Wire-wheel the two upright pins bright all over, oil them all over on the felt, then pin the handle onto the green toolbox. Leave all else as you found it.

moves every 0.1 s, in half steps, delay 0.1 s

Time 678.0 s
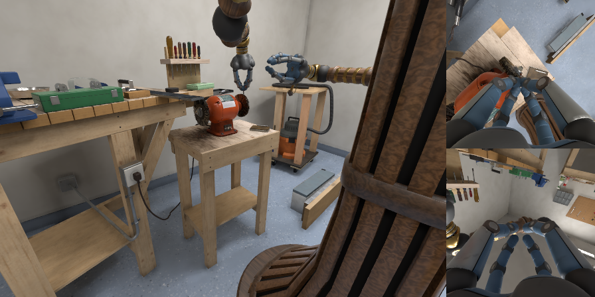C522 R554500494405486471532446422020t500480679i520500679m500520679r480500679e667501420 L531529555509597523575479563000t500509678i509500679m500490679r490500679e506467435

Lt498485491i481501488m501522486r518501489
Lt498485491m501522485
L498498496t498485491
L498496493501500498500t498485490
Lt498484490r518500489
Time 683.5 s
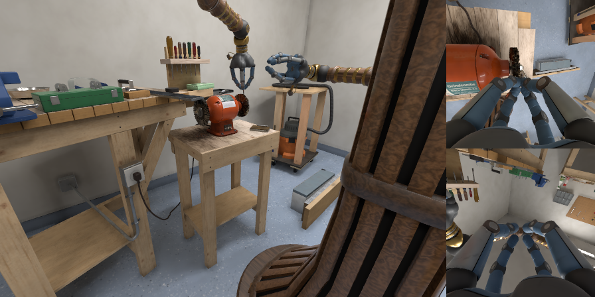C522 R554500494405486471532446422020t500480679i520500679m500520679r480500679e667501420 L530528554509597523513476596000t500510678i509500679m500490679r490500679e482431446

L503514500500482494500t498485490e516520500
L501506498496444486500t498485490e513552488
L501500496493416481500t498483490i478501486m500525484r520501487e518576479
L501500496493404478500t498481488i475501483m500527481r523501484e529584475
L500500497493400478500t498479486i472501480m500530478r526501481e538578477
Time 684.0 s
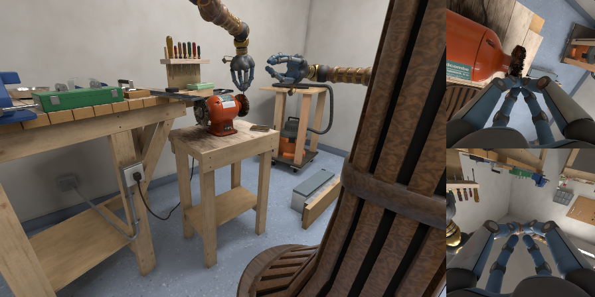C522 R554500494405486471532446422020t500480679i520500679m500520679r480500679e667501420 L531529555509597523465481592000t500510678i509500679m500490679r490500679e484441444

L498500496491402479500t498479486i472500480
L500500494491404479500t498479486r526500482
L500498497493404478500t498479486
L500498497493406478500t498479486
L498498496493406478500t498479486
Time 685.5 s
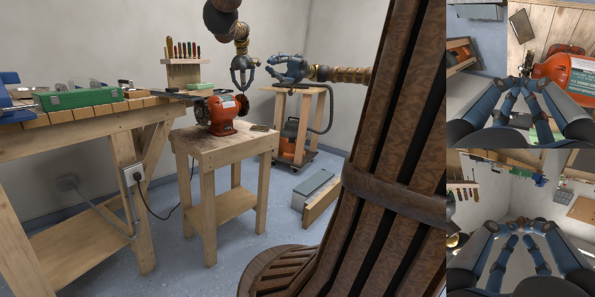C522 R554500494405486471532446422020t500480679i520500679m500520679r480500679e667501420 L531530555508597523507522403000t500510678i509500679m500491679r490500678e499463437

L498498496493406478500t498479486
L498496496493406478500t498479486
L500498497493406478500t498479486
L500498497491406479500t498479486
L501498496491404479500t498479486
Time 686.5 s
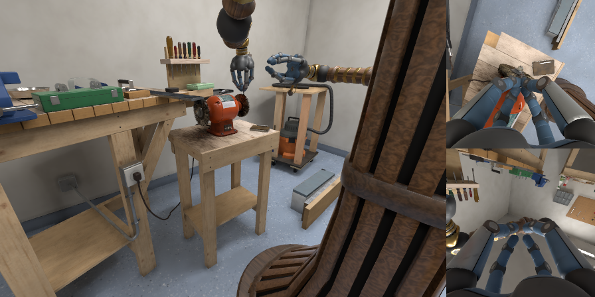C522 R554500494405486471532446422020t500480679i520500679m500520679r480500679e667501420 L531530554509597522592483535000t500509678i509500679m500491679r490500679e510468435

L500498497494408479500t498479486
L501498498495434485500t498479486
L506496500498474496500t498479486
Lt498479486e498492509
L501498498t498483488i477500484m501525483r521500486
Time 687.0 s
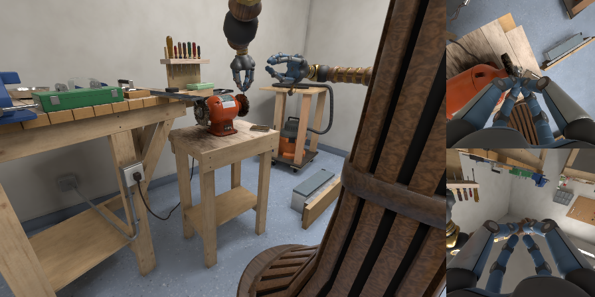C522 R554500494405486471532446422020t500480679i520500679m500520679r480500679e667501420 L531530555509597523555476580000t500509678i509500679m500491679r490500678e515470434

L500498497500500500500t498485490i480500487m501522486r517500489
Lt498485490
Lt498485491
L500498497t498485490
Lt498485490
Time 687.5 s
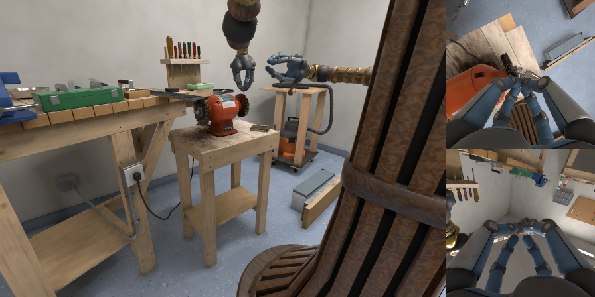C522 R554500494405486471532446422020t500480679i520500679m500520679r480500679e667501420 L531530555508597523555476580000t500510678i509500679m500490679r490500679e514469435

Lt498485490
Lt498485490
Lt498485491
Lt498485491
Lt498485491
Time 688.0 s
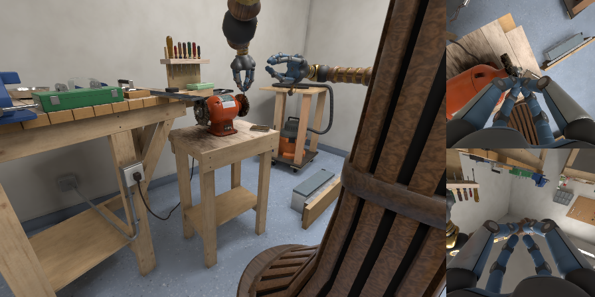C522 R554500494405486471532446422020t500480679i520500679m500520679r480500679e667501420 L531530555508597523556476580000t500510678i509500679m500490679r490500679e514469435

Lt498485490
Lt498485490m500522485
Lt498485490
Lt498485491
Lt498485491
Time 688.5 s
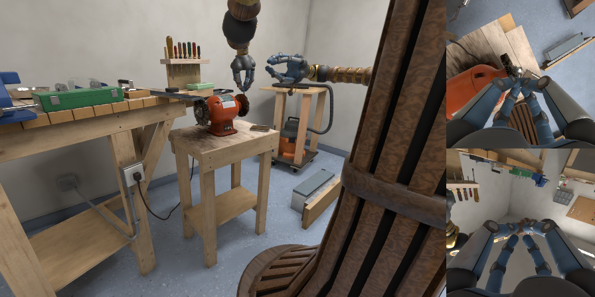C522 R554500494405486471532446422020t500480679i520500679m500520679r480500679e667501420 L531530555508597523556476580000t500510678i509500679m500490679r490500679e514469435

Lt498485491
Lt498485491
Lt498485491
Lt498485491
Lt498485491
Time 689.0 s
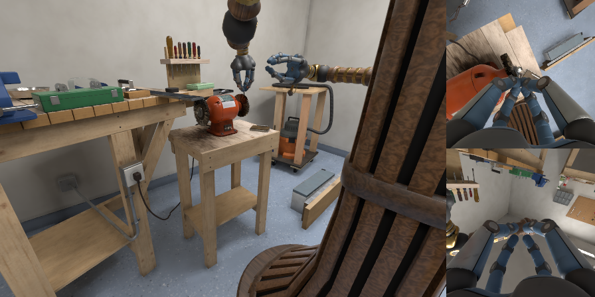C522 R554500494405486471532446422020t500480679i520500679m500520679r480500679e667501420 L531530555508597523556476580000t500510678i509500679m500490679r490500679e514469435

Lt498484491
Lt498484490
Lt498485490
Lt498485490r518501489
Lt498485490
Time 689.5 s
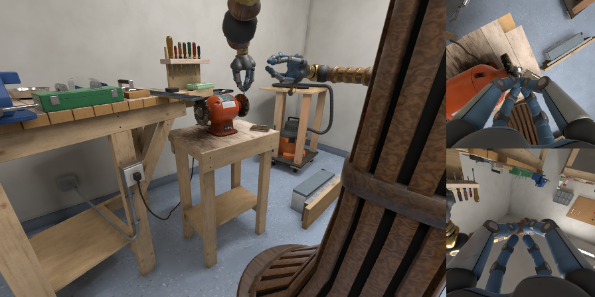C522 R554500494405486471532446422020t500480679i520500679m500520679r480500679e667501420 L531530555508597523556476580000t500510678i509500679m500490679r490500679e514469435

Lt498485491
Lt498485491
L498494496t498485491
L495484490t498485490
L492474488t498485490
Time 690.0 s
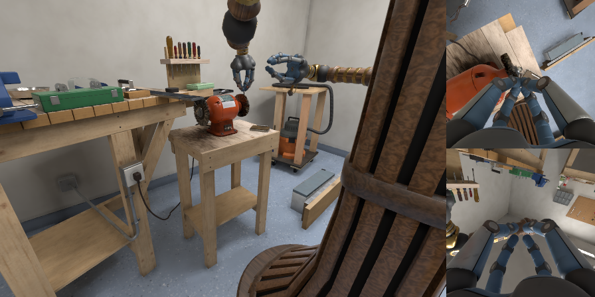C522 R554500494405486471532446422020t500480679i520500679m500520679r480500679e667501420 L531529555508597523556476580000t500510678i509500679m500490679r490500679e514469435

L493470486t498485490r518500489
L496472489500506500500t498485491
L498482493504542508500t498485491
L500492497507580519500t498485491
L500498497509596523500t498483489i477500485m500525483r521500487
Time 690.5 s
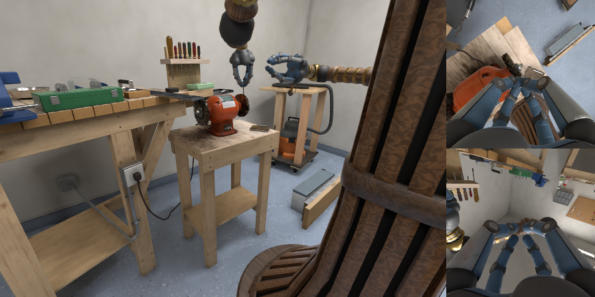C522 R554500494405486471532446422020t500480679i520500679m500520679r480500679e667501420 L530523553509597523573478564000t500510678i509500679m500490679r490500679e512471433

L500498497509598523500t498480487i473500482m500529480r525500484e474484509
L500498497509598523500t497479486i472500480m500530478r526500482
L498498496507600522500t497479486
L498498496507600522500t497479486
L500496497509598523500t497479486
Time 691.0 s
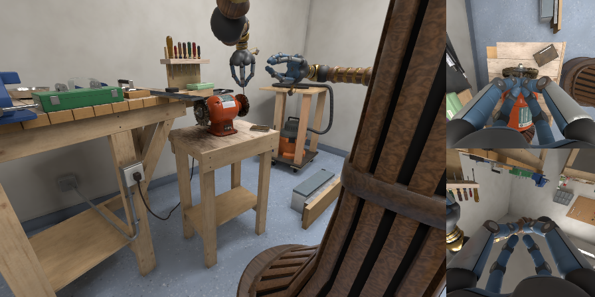C522 R554500494405486471532446422020t500480679i520500679m500520679r480500679e667501420 L530524553509597523597497475000t500509678i509500679m500490679r490500679e505468434

L500498497509598523500t497480486e475482508
L498498496509598523500t497480486
L497496497507598522500t497480486
L500498497507596522500t497480486
L500498497507594522500t497480486
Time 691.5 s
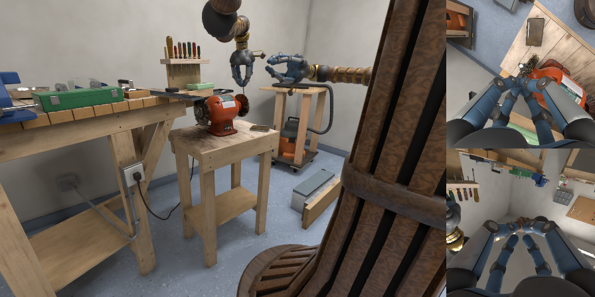C522 R554500494405486471532446422020t500480679i520500679m500520679r480500679e667501420 L530523553508597523534519408000t500509678i509500679m500490679r490500679e499464435

L498498496507594522500t497480487m501530479e481478507
L498498496509594521500t497480487
L500498497509594521500t497480487
L498496496509594523500t497480486m501530478
L500498497509594523500t497480486
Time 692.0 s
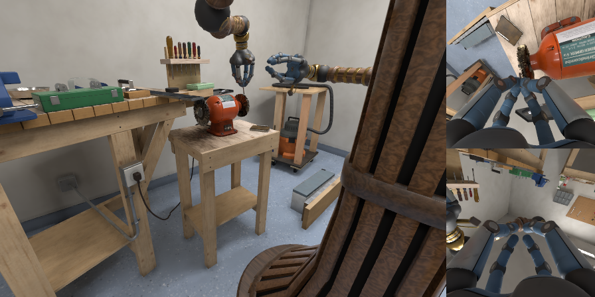C522 R554500494405486471532446422020t500480679i520500679m500520679r480500679e667501420 L530523553509597523444524420000t500509678i509500679m500490679r490500679e493460436

L500498497507594522500t497480486e485474511
L498498496507594522500t497480486
L498498496509594523500t497480487
L500498497509594523500t497480487
L500498497507594522500t497480487
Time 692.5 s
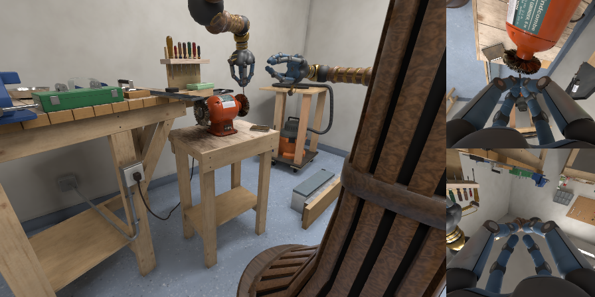C522 R554500494405486471532446422020t500480679i520500679m500520679r480500679e667501420 L530524553508597524400509499000t500509678i509500679m500491679r490500679e488455438

L500496497507594522500t497480487r526500482e489472509
L498496496510594522500t497479486i473501480
L498496496510594522500t497479487e484470510
L501498496507594522500t497479487e488462514
L500496497507594522500t497480487e485442521
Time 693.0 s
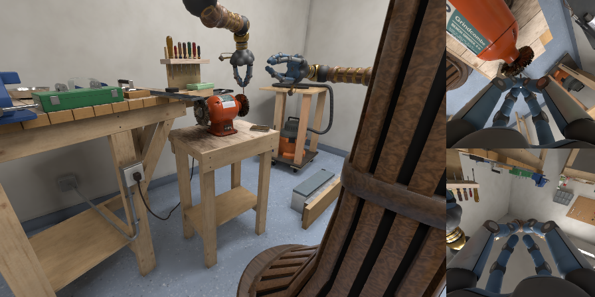C522 R554500494405486471532446422020t500480679i520500679m500520679r480500679e667501420 L530523553509597524439486578000t500509678i509500679m500491679r490500679e484449439

L501498498509596523500t497480486e481420526
L498496499509596523500t497480486e485410527
L498508499504564514500t497480486e503444521
L500520503502524504500t497480486i473501481e520488514
L502518501t497480486m501530479
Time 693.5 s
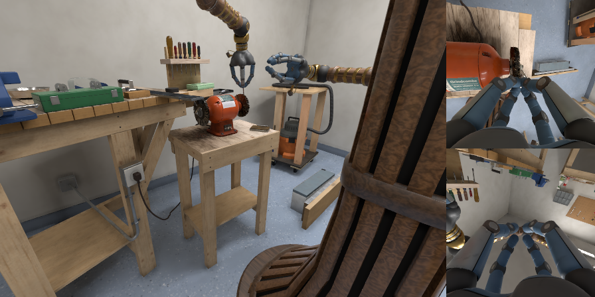C522 R554500494405486471532446422020t500480679i520500679m500520679r480500679e667501420 L530526553509597523511476596000t500509678i509500679m500491679r490500679e480431445

Lt497484490i478501486m501524484r521500487
Lt497485491i481501488m501522486r518500489
Lt497485491
Lt497485491
L500500497t497485490
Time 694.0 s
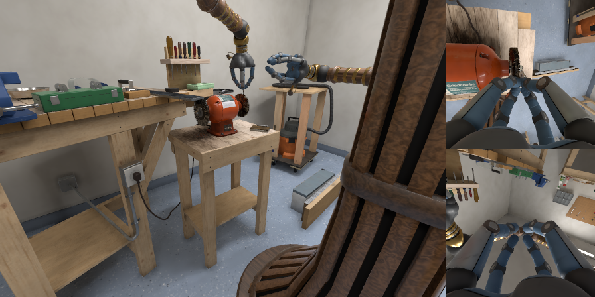C522 R554500494405486471532446422020t500480679i520500679m500520679r480500679e667501420 L530527554509597523512476596000t500510679i509500679m500490679r490500679e481432445

L502512501t497485490
L503524503498492499500t497485490
L504518501496456489500t497485490e525548492
L503502500494420482500t497485491e522576477
L498498496493404478500t497483489i478500485m500525483r521500486e528582476
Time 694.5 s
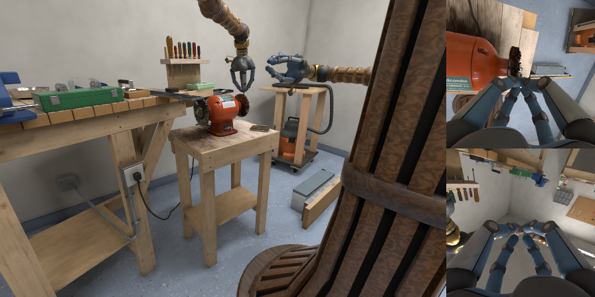C522 R554500494405486471532446422020t500480679i520500679m500520679r480500679e667501420 L531531555509597523488478597000t500510678i509500679m500490679r490500679e484437445

L500498494493402478500t497480487i474500482m500528480r525500483e538578477
L498500496493404478500t497479486i472500480m500530478r527500481e537558484
L500500497491404479500t497479486r526500482
L500498497491404479500t497480486
L498498496493404478500t497480486
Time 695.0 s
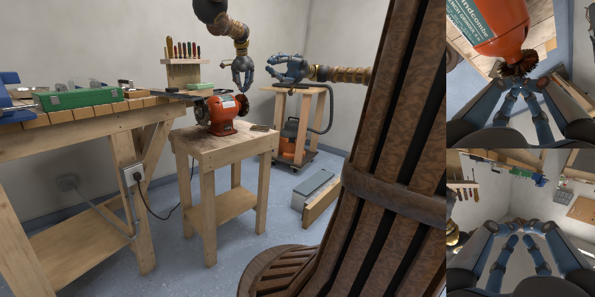C522 R554500494405486471532446422020t500480679i520500679m500520679r480500679e667501420 L531531555509597523412497547000t500509678i509500679m500490679r490500679e491454439

L498498496493404478500t497480487
L500498497491406479500t497480487
L500498497491406479500t497480487
L498498496493404478500t497480487m501530479
L500498494493404478500t497480487e514508499
